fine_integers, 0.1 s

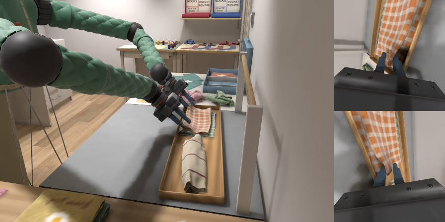R 832 -97 49, 73 3 -68, 68 -5 73, 20. L 845 101 50, 71 -19 -68, -68 4 -73, 20. Base. Camera 875 -1063 494, -11 92 -38, 99 12 -1
83162,-9738,4919,17786,17217,8048,1988,84516,10135,4978,-16754,18972,-9211,1978,0,0,0

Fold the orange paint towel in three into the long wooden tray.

82861,-9663,5363,17768,17204,8068,1988,84219,10217,5419,-16764,18971,-9212,1978,-1,-2,-1
